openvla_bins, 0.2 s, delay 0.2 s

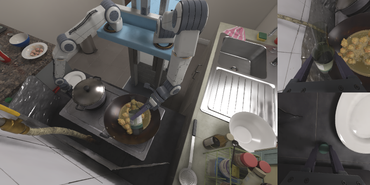R -588 27 1143, 0 51 86, 45 -77 46, 33. L -21 121 672, -74 62 25, 17 -19 97, 64. Camera 1674, -1 -51 -86

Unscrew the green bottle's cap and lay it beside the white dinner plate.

128 130 131 128 128 128 74 128 128 128 128 128 128 172
